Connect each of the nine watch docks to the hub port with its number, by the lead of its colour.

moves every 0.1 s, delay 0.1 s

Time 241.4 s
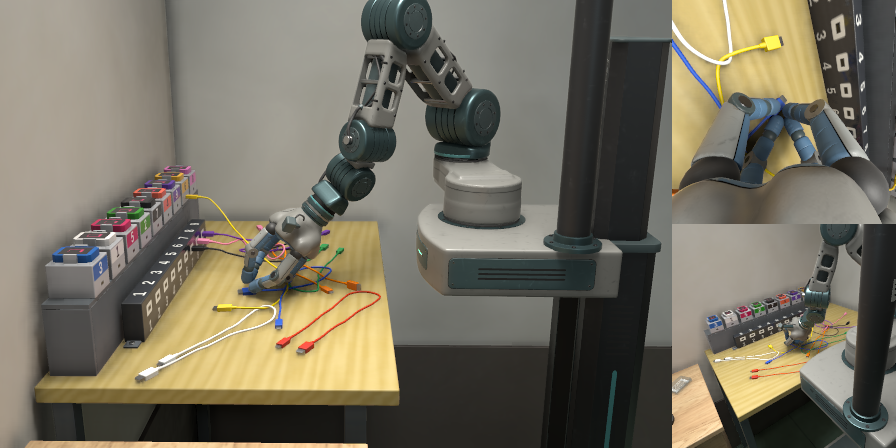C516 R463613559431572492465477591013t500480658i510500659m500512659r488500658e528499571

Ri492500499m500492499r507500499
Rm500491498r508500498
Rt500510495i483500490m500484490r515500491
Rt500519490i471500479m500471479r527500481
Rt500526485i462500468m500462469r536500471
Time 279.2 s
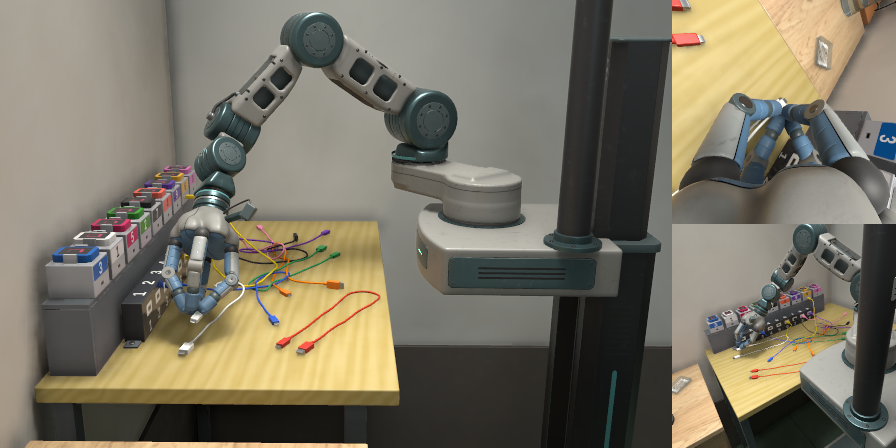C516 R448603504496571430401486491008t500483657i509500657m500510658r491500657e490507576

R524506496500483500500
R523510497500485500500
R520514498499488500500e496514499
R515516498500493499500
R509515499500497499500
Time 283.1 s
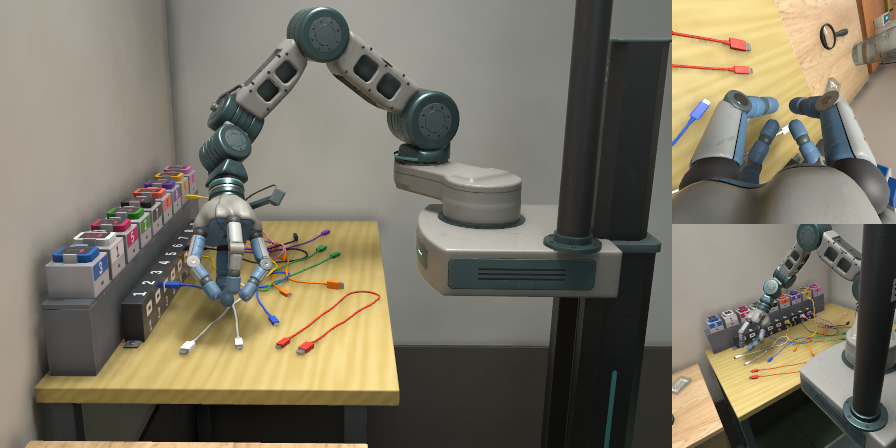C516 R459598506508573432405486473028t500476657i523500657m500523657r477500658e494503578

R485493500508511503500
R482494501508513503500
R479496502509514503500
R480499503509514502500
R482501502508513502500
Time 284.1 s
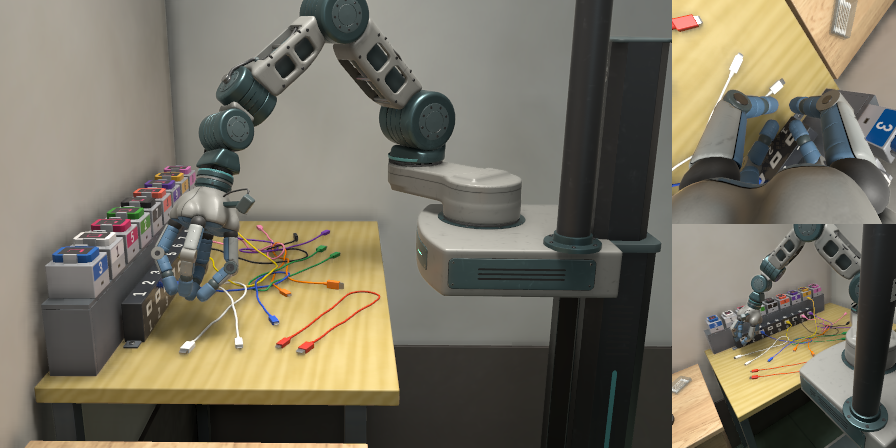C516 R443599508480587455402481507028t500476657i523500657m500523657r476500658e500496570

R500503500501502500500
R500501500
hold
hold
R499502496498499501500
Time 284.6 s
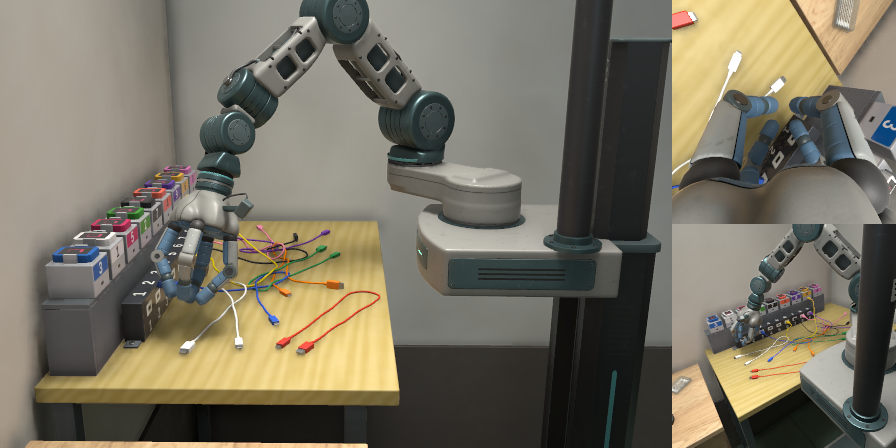C516 R443600508479587456402481509028t500476657i523500657m500523657r476500658e500496569

R498505492496498502500
R498511489492496503500
R498514488488494503500e488520506
R497516490487494503500
R498516492488494502500
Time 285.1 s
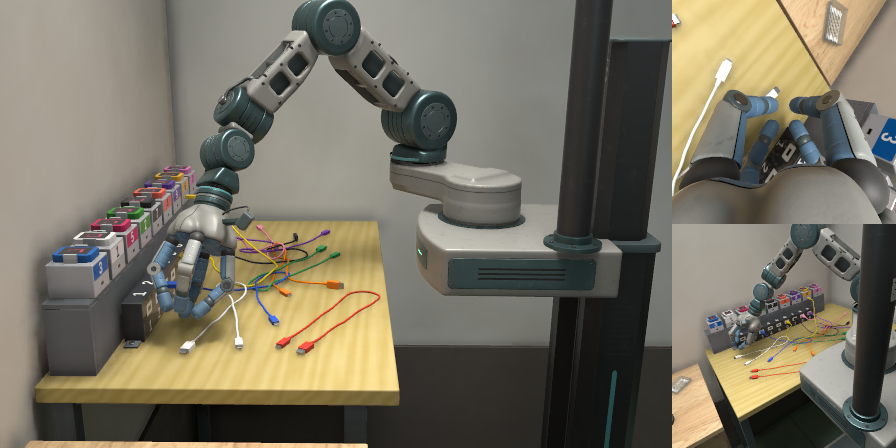C516 R442605502479579442403478505028t500476657i523500657m500523657r476500658e495503570

R498516494490495501500
R499514496493497501500
R500511498
R501509499
R500507499
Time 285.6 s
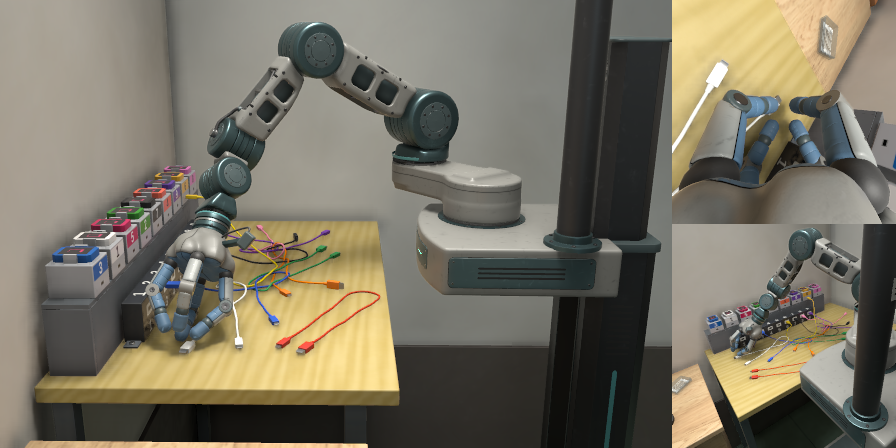C516 R442612500481572433403477502028t500476657i523500657m500523657r476500658e489511571

R500505500
hold
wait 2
Rt500505500i495500500m500495500r503500501
hold
Rt500505500i495500500r503500501
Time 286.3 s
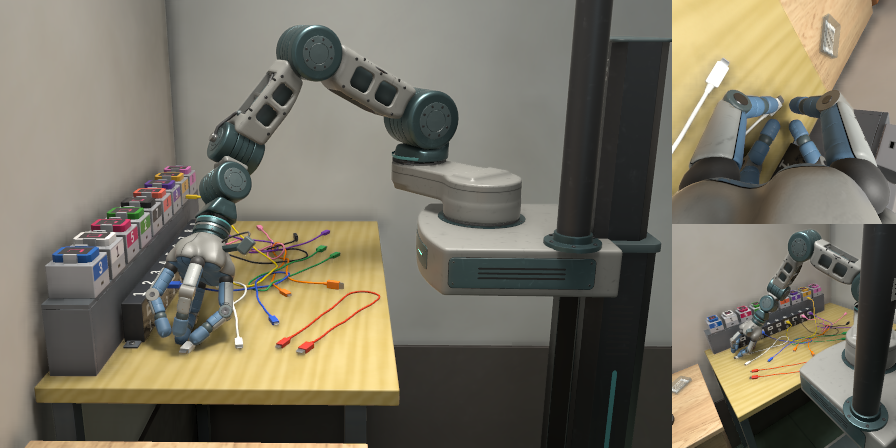C516 R442613500481572433403477502024t500478658i522500657m500522657r480500657e489512570

Rt500505500i495500500m500495500r504500500
Rt500505500i495500500m500495500r499500500
Rt500500499i495500500
Ri495500500m500495500r499500500
Rt500499499i495500500m500495500
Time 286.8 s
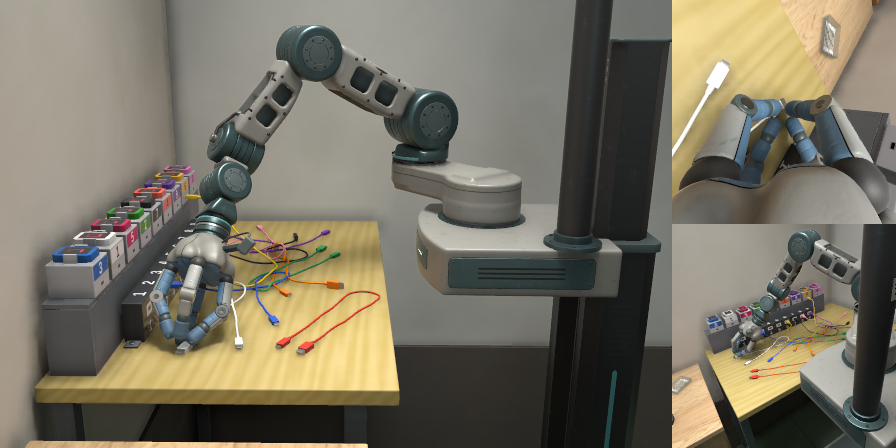C516 R442613500481572433403477502014t500482658i514500657m500515657r481500657e489512570

Ri495500500m500495500
Ri495500500m500495500
Ri494500500m500494500
Ri497500499m500497499r501500500
Rt500509496i485500491m500486491r514500493
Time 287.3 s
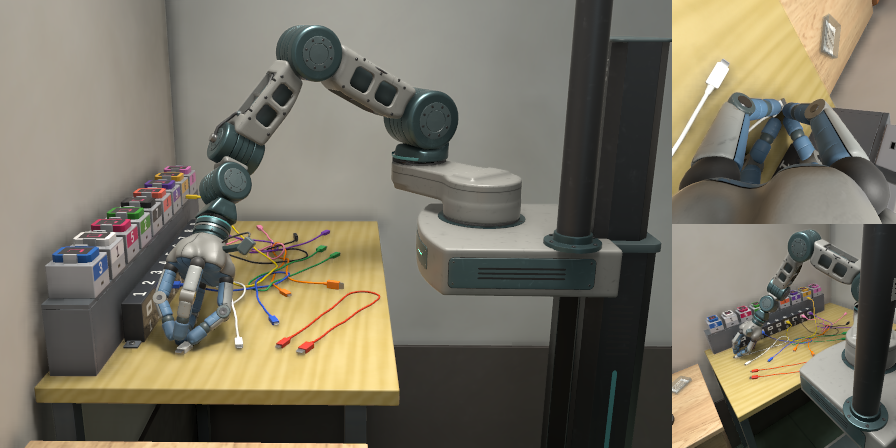C516 R442613500481572433403477502011t500481657i511500659m500511659r481500658e489512570

Rt500515493i476500484m500476484r523500488
Rt500517491i473500482m500473482r524500486
Rr522500487
Rt500518490i474500482m500474482
R500501500m500473482
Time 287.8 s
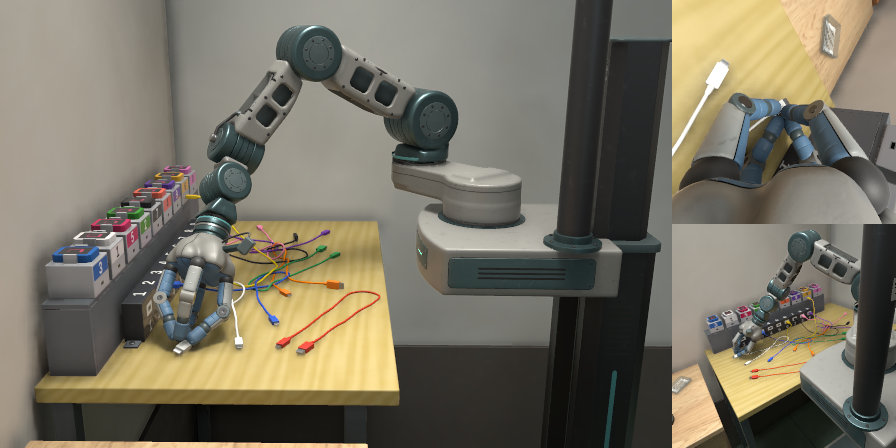C516 R442613500481572433403477502010t500481658i508500657m500510658r491500653e489512570

Rt500520489i473500481m500472481r517500489
hold
Ri472500480m500471480
R500501500t500521488i471500479m500470479r517500489
hold
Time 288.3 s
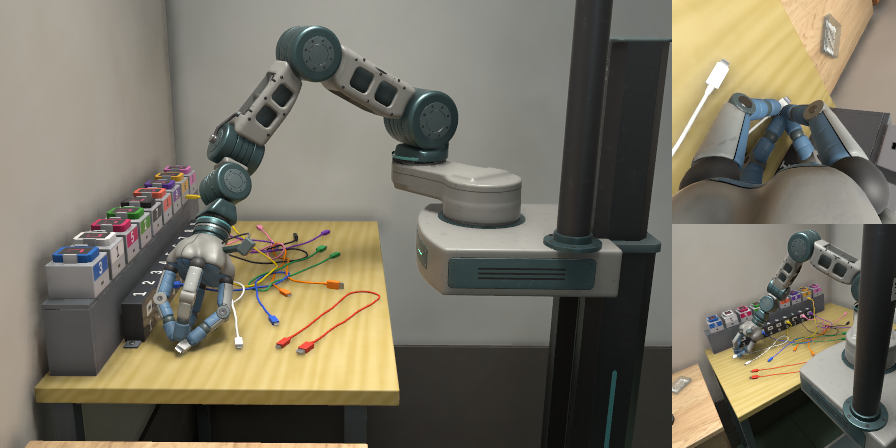C516 R442613500481572433403477502010t500481658i508500657m500510658r493500652e489512570

Ri470500478m500469478r518500488
Rt500523487i469500476m500468476r520500487
Rt500524486i467500474m500466474r521500485
R500499500
R500497500
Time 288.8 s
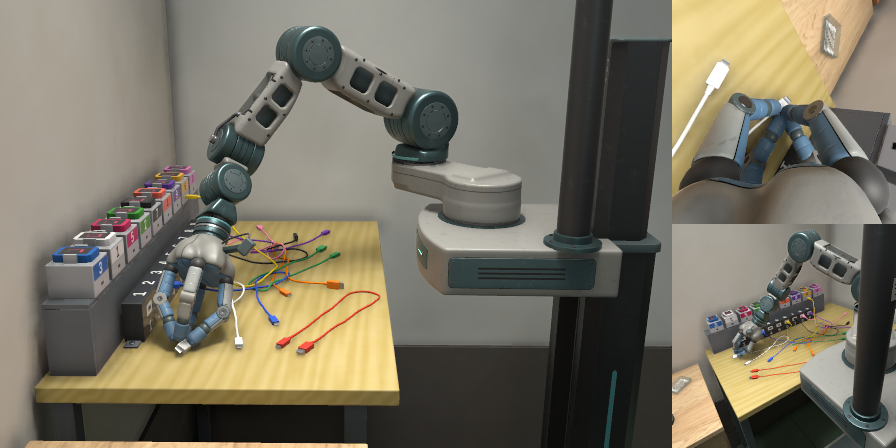C516 R442613500481572433403477502009t500481658i508500657m500510658r493500651e489512570

R500496500
R500495500
R500493499
R500488498
R499485496
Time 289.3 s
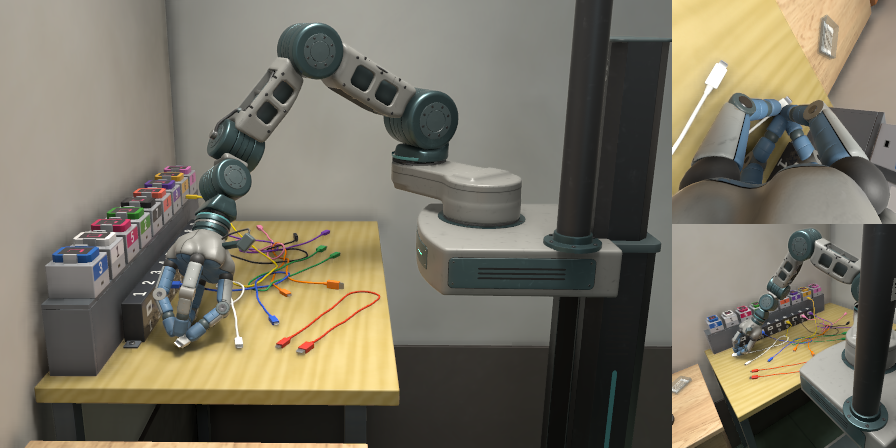C516 R442611500481572433403477502009t500481658i508500657m500510658r494500651e490510571

R498484494
R499486494
R499490496
R500494497
hold
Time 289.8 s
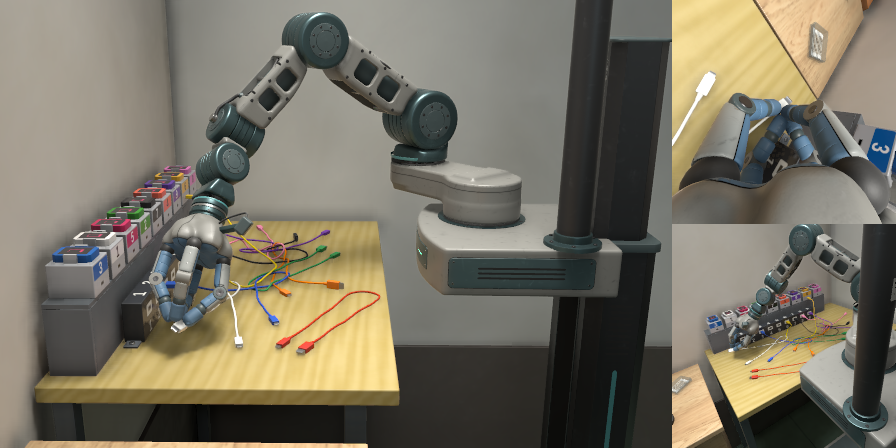C516 R441604497481572433403477502009t500481658i508500657m500510658r494500651e492506570

hold
hold
R500497501500502499500
R500493501499505498500
R501490502499509496500
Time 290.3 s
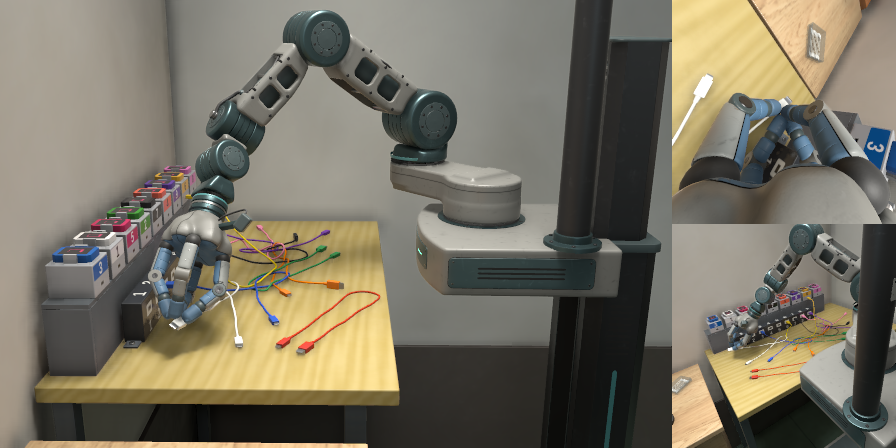C516 R441602497480572434403478506009t500481658i508500657m500510658r494500651e493505570

R502488503500512495500
R503488505500514494500
R503490507499516494500
R503493508498517493500
R502495508498518493500
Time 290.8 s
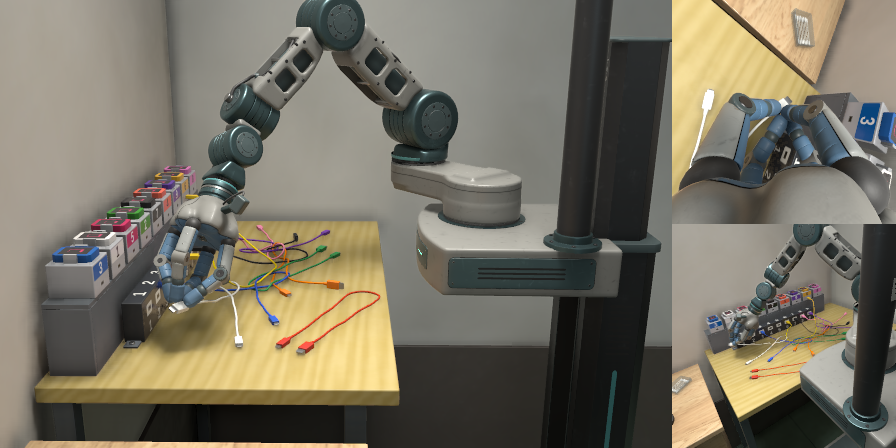C516 R442597500471574439406489531009t500481658i508500657m500510658r494500651e500498571

R502496508498517493500
R503497509497517494500
R503498510497517494500
R502499510497517494500
R501500509496517494500e510497501
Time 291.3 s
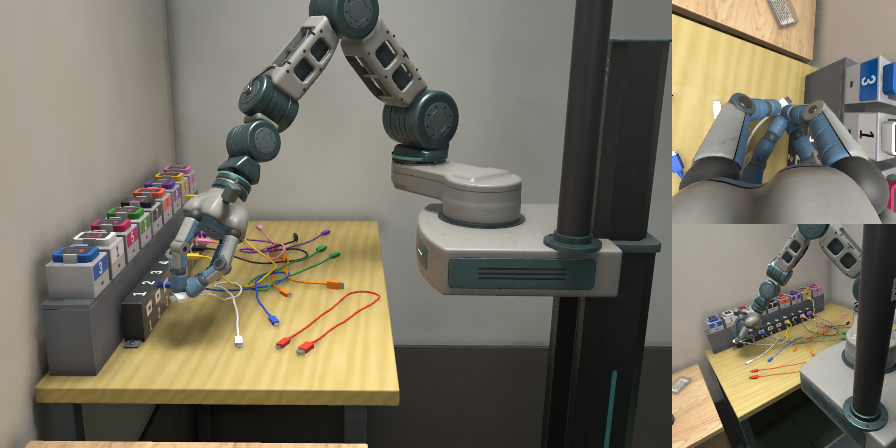C516 R443595506462575446420502560009t500481658i508500657m500510658r494500651e505493571

R502502509496517495500
R501502510496517495500
R500503510495517495500
R499504510494517495500
R499506511495517496500
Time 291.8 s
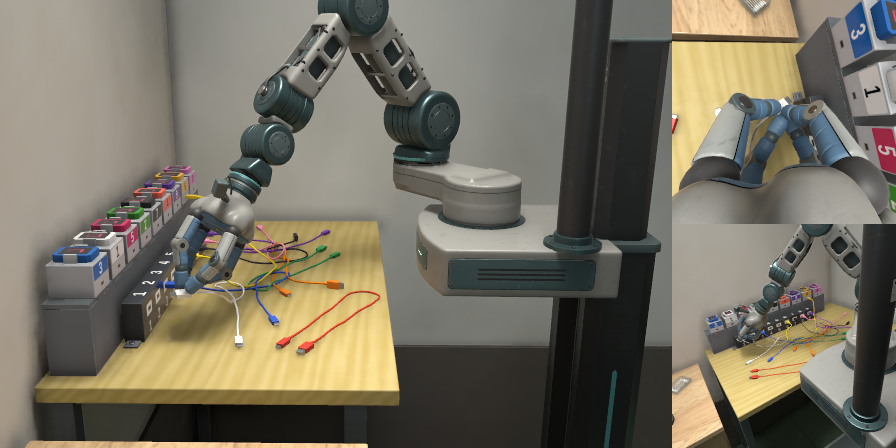C516 R443597511453574452443516580009t500481658i508500657m500510658r494500651e509493570

R497507510495517497500
R496509509494517497500
R494510509494516497500
R493511508495513498500
R491512506497509499500
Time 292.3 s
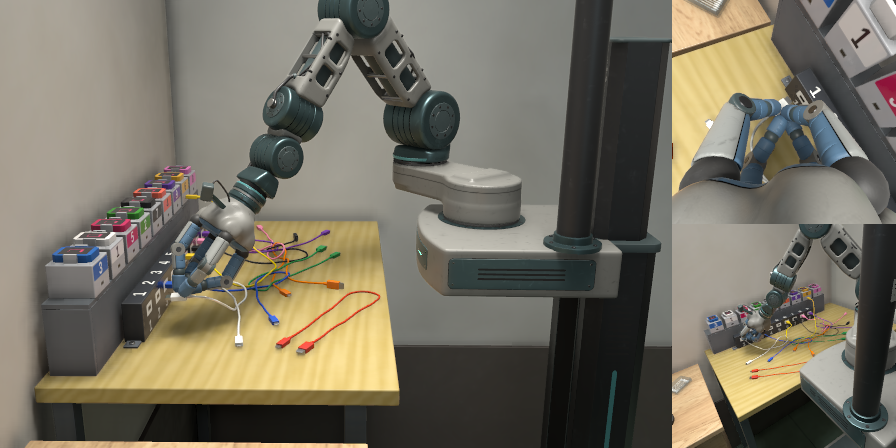C516 R440602516445573460469527591009t500481658i508500657m500510658r494500651e508494567

R490511504499505499500
R491509502
R493506501500501500500
hold
hold
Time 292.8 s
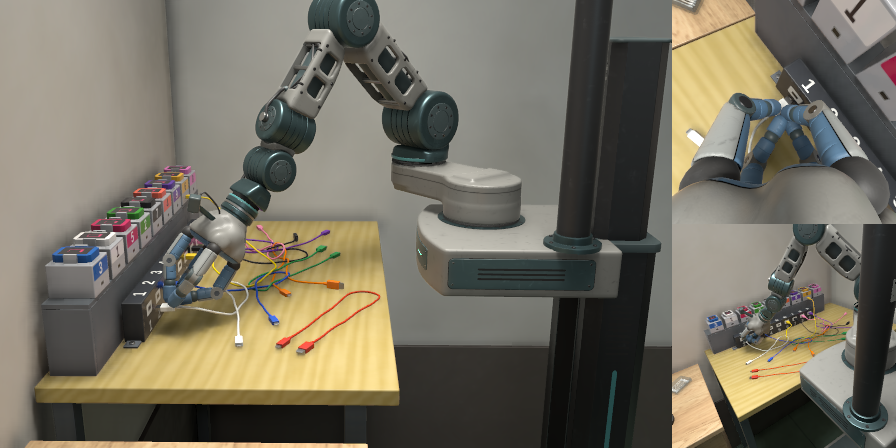C516 R436606517443573462474528592009t500481658i508500657m500510658r494500651e504498565

hold
hold
R497501500497501501500
R495501500495503502500
R495501501
R496500500
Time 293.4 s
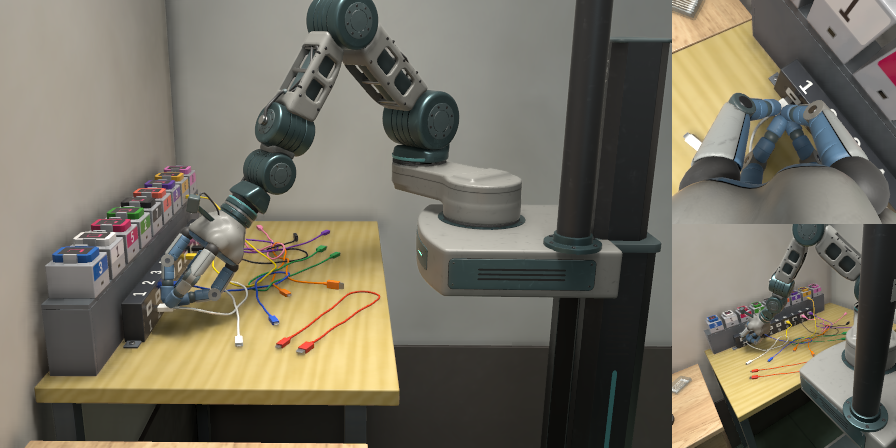C516 R435606517441570460476532592009t500481658i508500657m500510658r494500651e503499565

R496500500499500500500
R497500500
R497500500
R496500500
R496500500
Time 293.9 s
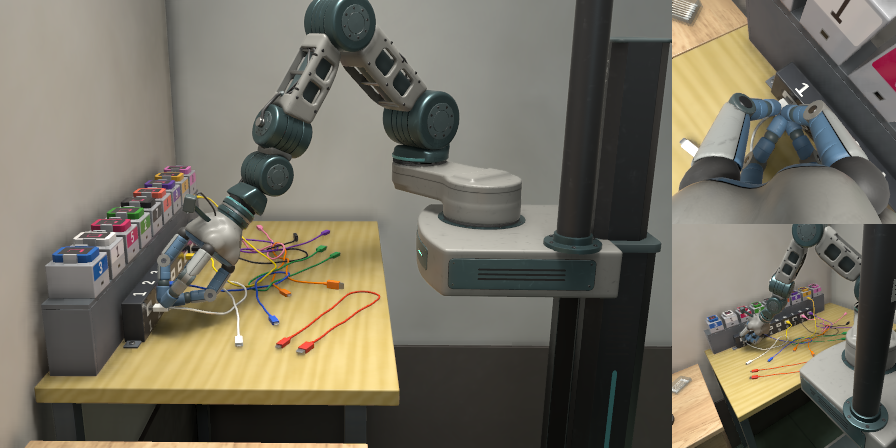C516 R433606517441570459476533591009t500481658i508500657m500510658r494500651e502499566

hold
hold
R496500500
R495500500
hold
hold
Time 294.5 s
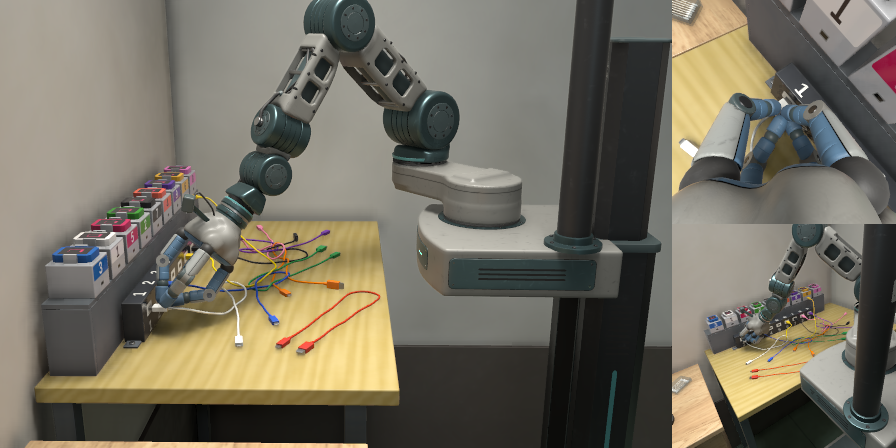C516 R433606517442570459476533591009t500482658i508500657m500510658r494500651e502499566

hold
Rt500514491i470500477m500468477r517500489
Rt500499503i498500500m500496500r493500507
hold
Rt500491502i514500500m500511499r484500506
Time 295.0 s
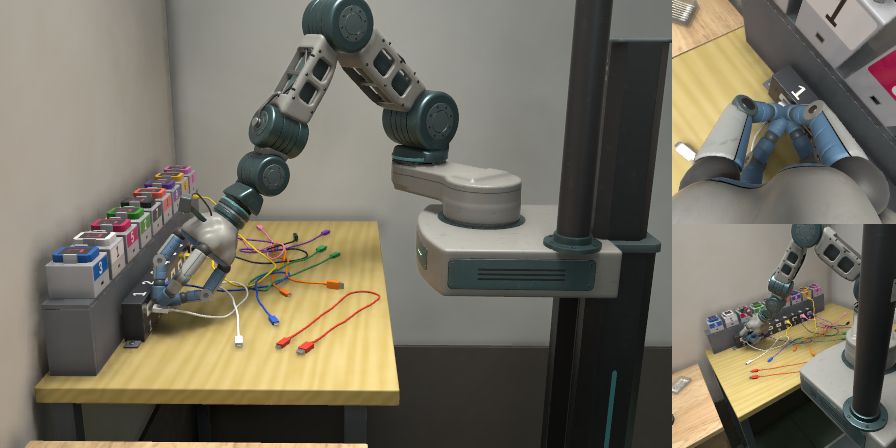C516 R432606517441570460476533591006t500486657i509500658m500512659r493500653e502500566

R500500500
hold
R499499501502499501500t500497500i510500500m500505499r493500500
R500498501507497502500i510500502r497500500
R501498500512495504500i511500503r499500500
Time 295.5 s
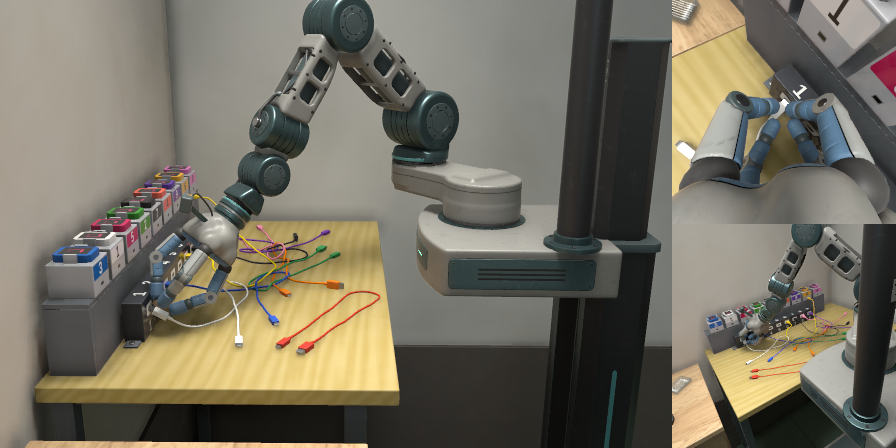C516 R432606517441571460475530592024t500478657i516500655m500521657r478500657e502499565

R502497498514494505500i511500503r501500500e509497489
R502497496515494505500i510500503
R502497496516494505500i509500503
R502499496516493505500i507500503
R502500495516493505500
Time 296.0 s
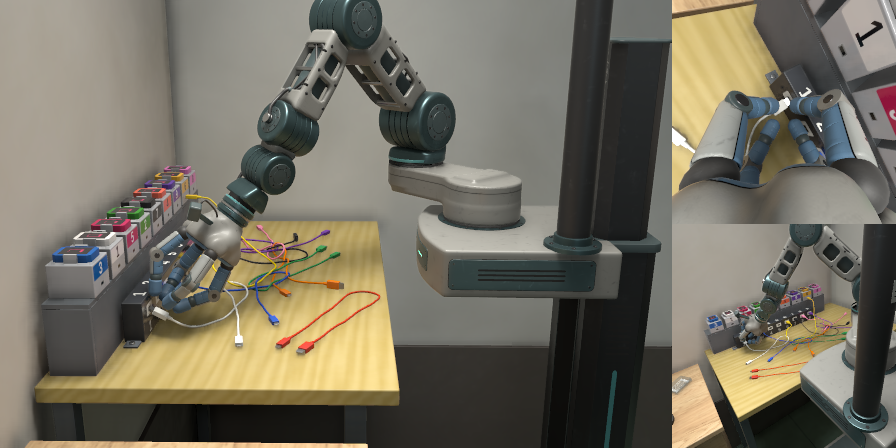C516 R434605516439574473463504593025t500478657i525500657m500522657r478500657e506498559

R502500495516494505500i503500502
R501501495516494505500
R501502496516494505500i498500500
R501502496516494505500i495500499
R501502496516494504500
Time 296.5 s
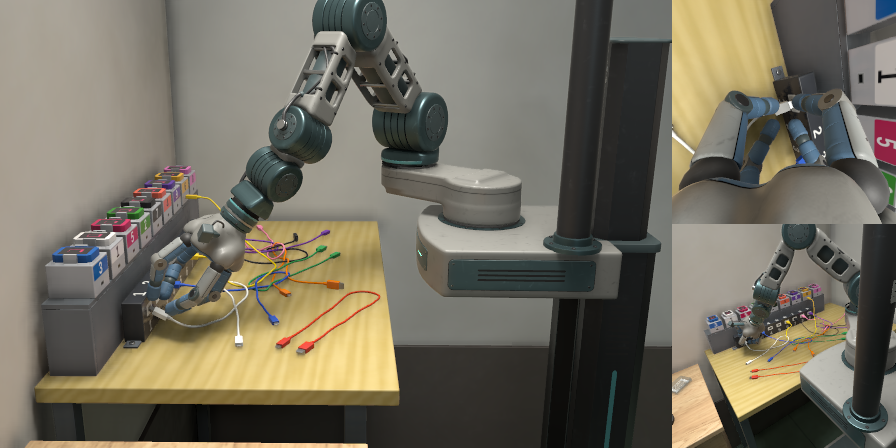C516 R434606515434574486453474584025t500478657i527500659m500522657r478500657e507499549

R500502497516493504500i496500498
R500502498515494505500i497500499
R500502499512495504500
Ri499500500
R500500500
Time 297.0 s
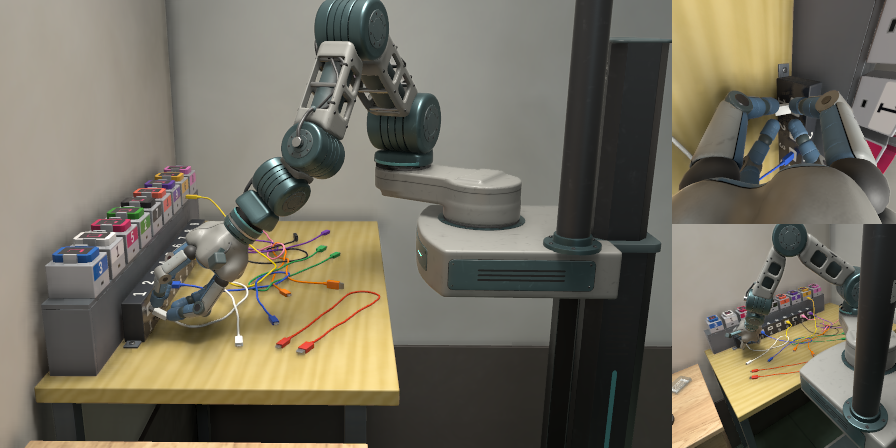C516 R434607514430571497448451569025t500478657i522500657m500522657r478500657e508502541

hold
hold
R500508500t500505500i495500500m500496500r504500500
R499514501
R499511501t500505500i495500500m500496500r504500500
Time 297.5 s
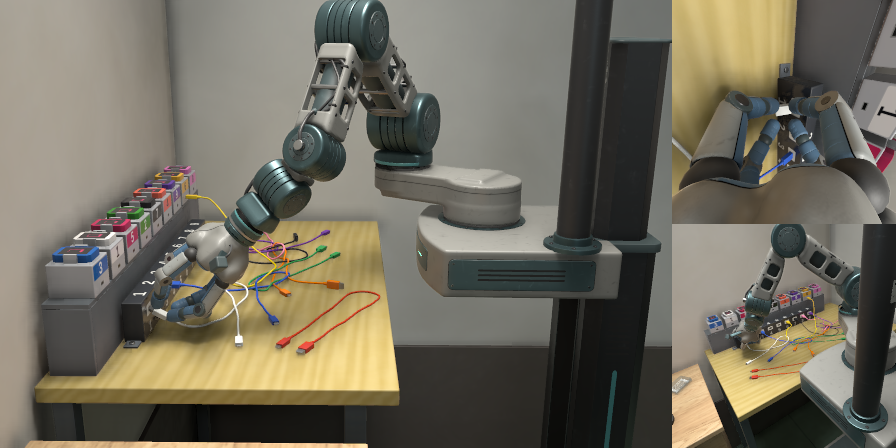C516 R434609514430571497448451570021t500480657i520500657m500520657r480500657e507504539

Rt500505500i495500500m500495500r504500500
Rm500495500r504500500
R500499500t500501500i498500499m500499500r501500500
R500492499500503500500t500503498i493500496m500494497r505500497
R501485498500505500500t500507496i487500493m500489493r511500494
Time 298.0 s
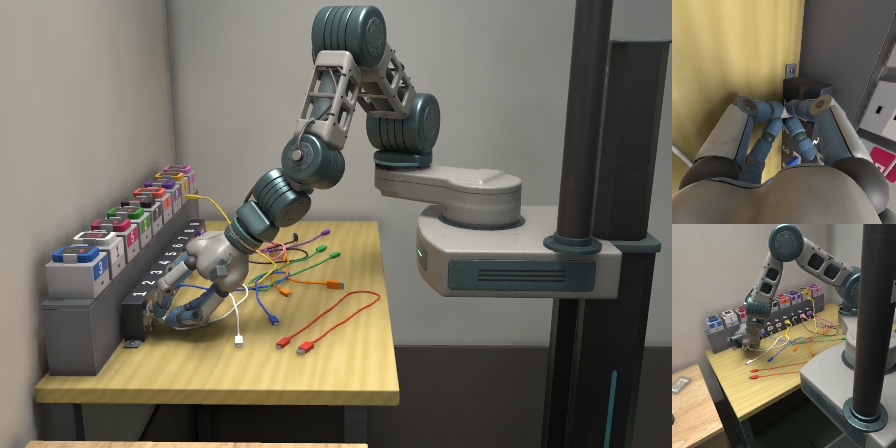C516 R434610514430571498448451570011t500486657i516500658m500516658r484500657e507504539

R499487498t500508495i484500492m500485492r513500493
R496494499t500509495i486500492m500487492r515500492
R494499500t500510495i485500491m500486492r517500491
R493499500500501501500t500509495i484500490m500485491r517500490
R492499500t500510494m500485490r518500488
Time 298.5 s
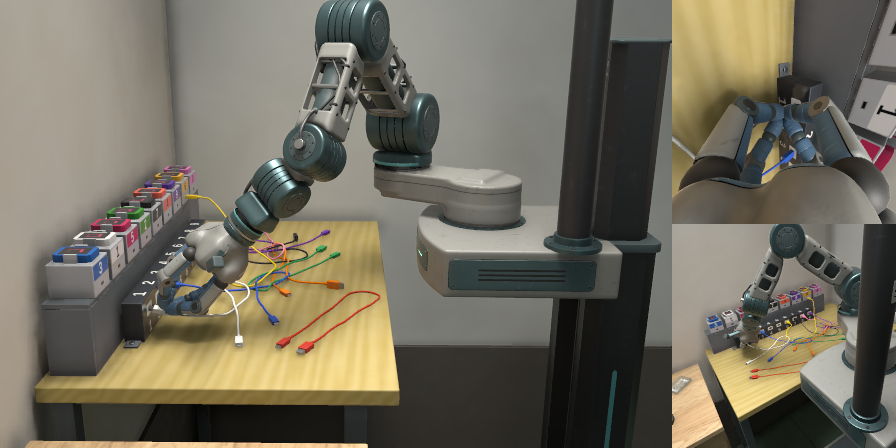C516 R435606513430572501450451572001t500489655i510500655m500510654r487500655e508502539

R490499500i484500490m500485491r518500489
R489499501
R488499501i483500489m500484490r519500488
Rt500511494i481500488m500483489r521500487
Rt500512493i481500487m500482488
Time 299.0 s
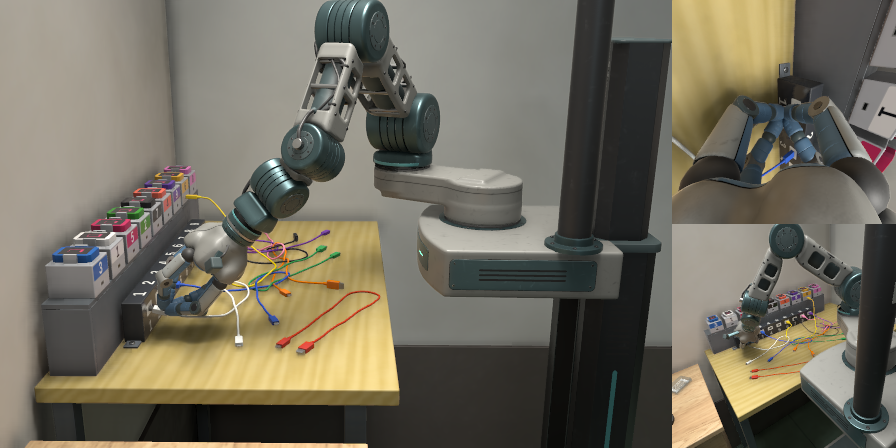C516 R434607513431572501450451572001t500489654i510500654m500509654r487500655e507503539

Ri480500487r522500486
hold
R489499501m500481488
R494499500r523500486
R500500500m500482488r522500486
R500500500t500507496i487500492m500489493r515500491
R499500500t500496501i501500499m500502500r500500499
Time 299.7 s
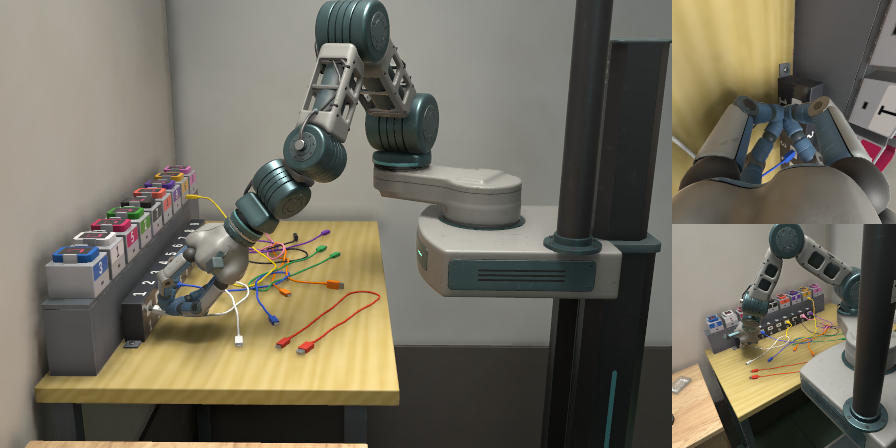C516 R435607513430571501451451572000t500490654i510500654m500509654r489500654e508503539

Rt500488503i512500503m500512503r490500503
Rt500488503i512500503m500512503r489500503
Rm500510503r490500503
Rt500497501
hold
